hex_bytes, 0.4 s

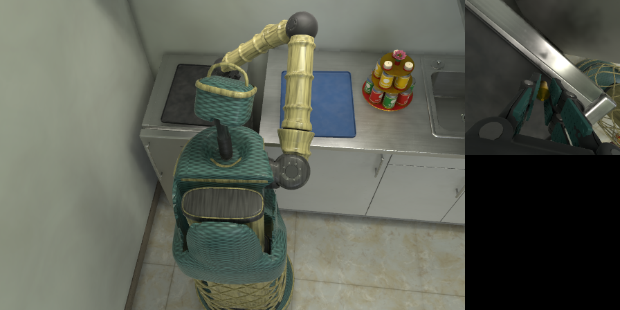R -149 1593 1376, 0 100 0, 26 0 -97, 18. Base. Camera 1602, -6 83 55, 100 8 0

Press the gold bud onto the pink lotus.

ADB8C14C280E7FE81CFF7800800800
